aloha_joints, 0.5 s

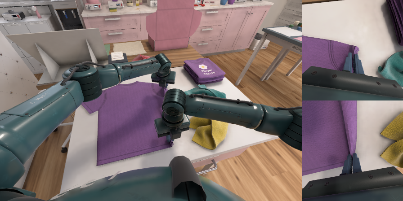R joints 70 16 -89 103 69 -92 62, 373 -7 819, 2 -5 -100, 43 -90 5, 5. L joints 76 8 -88 50 62 -59 47, 678 56 833, 45 -6 -89, -3 -100 5, 7. Torso joints 364. Base. Head 11 46. Camera 108 16 1294, 68 14 -72, 20 -98 0
[1.334, 0.141, -1.542, 0.867, 1.087, -1.035, 0.820, 0.06, 1.220, 0.282, -1.560, 1.806, 1.197, -1.609, 1.081, 0.04, 0.364, 0.000, 0.000, 0.000, 0.200, 0.799]

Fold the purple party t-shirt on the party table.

[1.380, 0.280, -1.509, 1.055, 1.133, -1.106, 1.060, 0.06, 1.272, 0.185, -1.599, 1.788, 1.189, -1.720, 1.163, 0.06, 0.365, 0.000, 0.000, 0.000, 0.200, 0.799]
